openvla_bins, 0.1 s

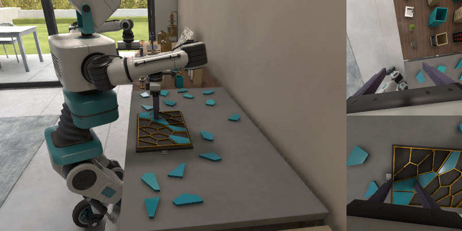R -82 -15 1212, 0 89 45, 3 45 -89, 81. L -264 -291 1529, 0 89 45, 99 -5 9, 128. Base. Camera 568, 0 -89 -45

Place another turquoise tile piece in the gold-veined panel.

128 123 125 128 128 128 175 128 128 128 128 128 128 255 128 128 128
